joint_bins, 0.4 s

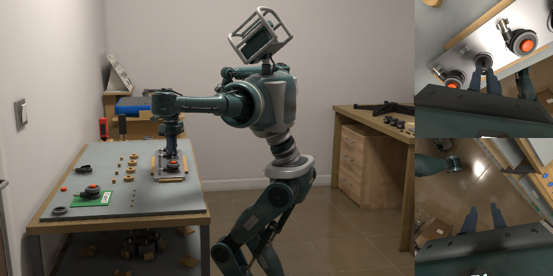R joints 125 72 -116 123 -77 91 -42, 360 -308 172, 0 0 -100, 100 1 0, 31. L joints 105 62 -108 127 -87 82 53, 358 234 99, -1 -1 -100, -18 -98 1, 13. Torso joints 340. Base. Camera -632 1692 585, 47 -85 -24, -87 -49 -2

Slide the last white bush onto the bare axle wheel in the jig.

128 128 128 128 128 128 128 71 127 128 128 128 127 127 128 0 128 128 128 128
